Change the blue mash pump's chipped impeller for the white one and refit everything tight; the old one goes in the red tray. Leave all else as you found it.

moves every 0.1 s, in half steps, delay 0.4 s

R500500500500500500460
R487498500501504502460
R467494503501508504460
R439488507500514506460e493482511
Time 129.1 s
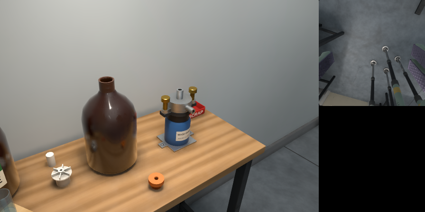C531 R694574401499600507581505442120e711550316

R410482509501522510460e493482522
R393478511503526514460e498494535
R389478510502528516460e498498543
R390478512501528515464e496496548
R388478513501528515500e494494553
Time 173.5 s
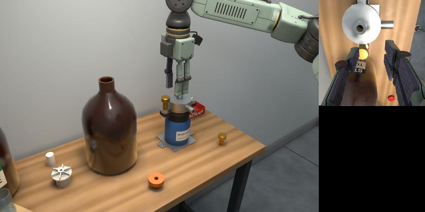C531 R511587433501600499555499417044e599544415

Re504502501
hold
hold
hold
R503502501
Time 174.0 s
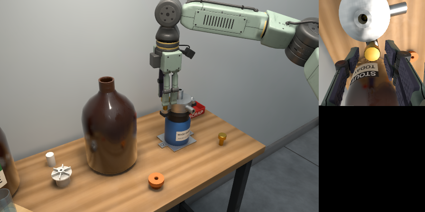C531 R506596434500600500539500408044e594547416

R503504501500500500460
R501504502500500500460
R500502500500500500460
R500500500500500500461
hold
hold
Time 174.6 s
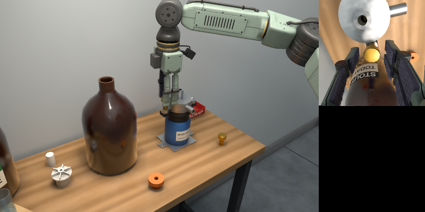C531 R507596434500600500539500408044e595547416

hold
hold
R500500500500492500500
R500500500500454500500
R500500500500412500500e498516507
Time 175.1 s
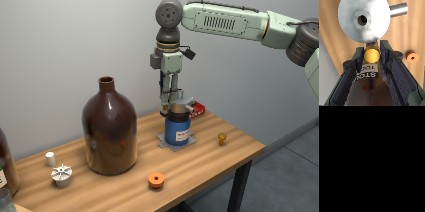C531 R507596434500600500540500408027e595547416

R500500500500392500500
R500500500500388500500e496520508
R500500500500388500500
R500500500500388500500e498522507
R500500500500388500500
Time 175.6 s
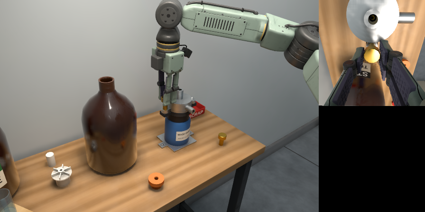C531 R507596434500600500568500426026e594549417

R502500499500388500500e498516505
R502500499500388500500
R503500501500390500500e499516504
R503500501500398500500
R503500501500418500500e501508502
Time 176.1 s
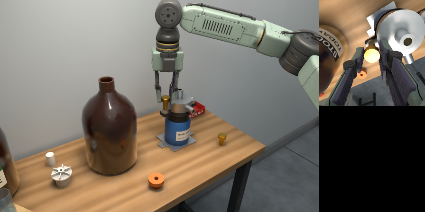C531 R506596434500600500598500521026e593556419

R503500501500450500500
hold
hold
hold
R503500501500502500511
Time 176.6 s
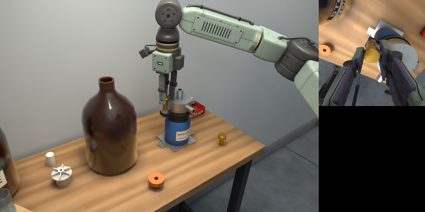C531 R506596434500600500540500592026e592559420

hold
hold
hold
hold
hold
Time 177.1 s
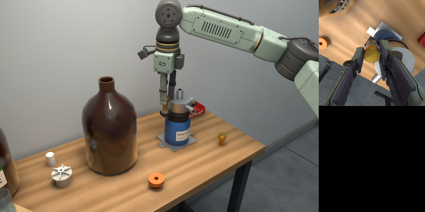C531 R506596434500600500533500595028e592560420

R500500500500524500500
R500500500500568500500e501490497
R500500500500600500500
R500498500500610500500e507484495
R500500500500612500500
R500500500500612500500e504478494
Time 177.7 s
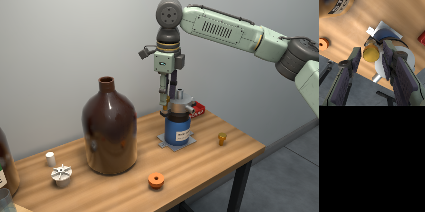C531 R507596434500600500535500594037e593559420

R500500500500614500500
R500500500500614500500e504478492
R500500500500614500500
R500500500500612500500e506478492
R500498500500612500500
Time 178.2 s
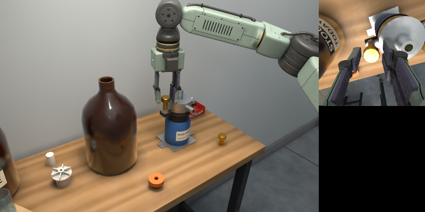C531 R507596434500600500598500518037e593555419

R500500500500612500500e503474490
R498500501500612500500
R500500500500612500500e500500500
R500500500500614500500
R500500500500614500500e501506502
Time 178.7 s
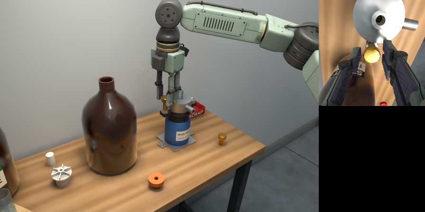C531 R507596434500600500565500424037e594550417

R500498500500610500500
R500500500500610500500
R500500500500610500500e501504502
R500500500500612500500
R500502500500614500500
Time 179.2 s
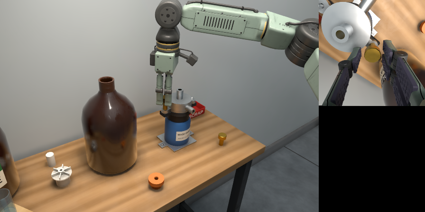C531 R507596434500600500466500406037e594548416

R502500499500614500500e500500500
R500498500500614500500
R501500502500610500500e500500500
R500500500500612500500e501504502
R500500500500612500500
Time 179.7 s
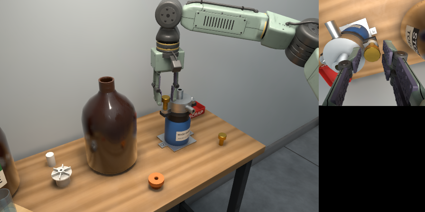C531 R507596434500600500402500481037e594547416

R500500500500608500500
R500500500500600500500e499476490
R500500500500576500500
R500500500500538500500
hold
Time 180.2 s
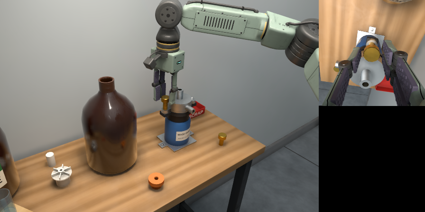C531 R507596434500600500434500575037e594547416

hold
R500500500500498500463
hold
hold
hold
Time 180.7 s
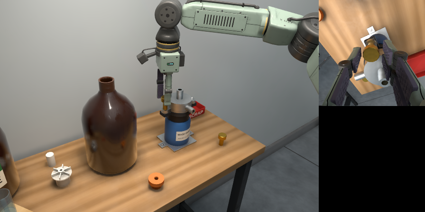C531 R507596434500600500483500598037e594544415

hold
hold
hold
hold
R499500503501476502500
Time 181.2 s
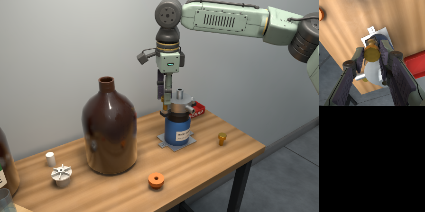C531 R507596434500600500482500598027e594544415

R499498503501432502500
R499498503500398500500e501520508
R501498502500388500500
R501498502500386500500e499522509
R500498500500388500500
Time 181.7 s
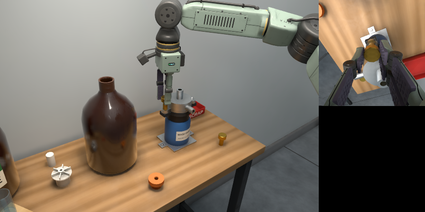C531 R507596434500600500469500595026e594545415

R500498500500388500500e498522507
R500498500500388500500
R500498500500388500500e500520506
R500498500500390500500
R500498500500388500500e498516505
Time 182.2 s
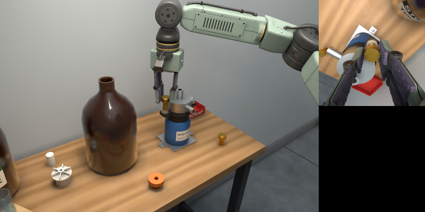C531 R507596434500600500405500532026e594551418

R502498499500388500500
R503498501500390500500e495512504
R503498501500390500500e500500500
R503498501500388500500e501488497
R503498501499386498500
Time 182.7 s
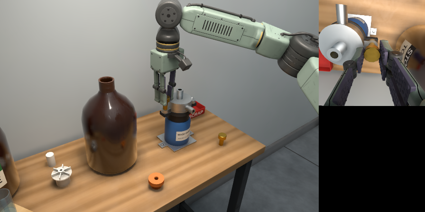C531 R506596434500600500432500427026e593556419

R503498501499386498500e496508501
R503498501500388500500e500498500
R503498501500390500500e503486497
R503498503500388500500e502496499
R503498503502386499500
